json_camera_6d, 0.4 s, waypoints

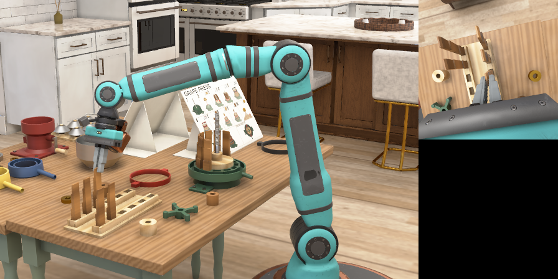R -335 87 2013, -16 99 -1, -87 -14 47, 6. Camera 798, 0 -96 -28
{"arm": {"position": [-0.335, 0.087, 2.013], "rotation": [-0.458, -0.083, -0.885, -0.875, -0.135, 0.465], "gripper": 0.006}}

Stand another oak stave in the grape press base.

{"arm": {"position": [-0.302, 0.016, 1.997], "rotation": [-0.336, -0.065, -0.940, -0.935, -0.099, 0.341], "gripper": 0.000}}
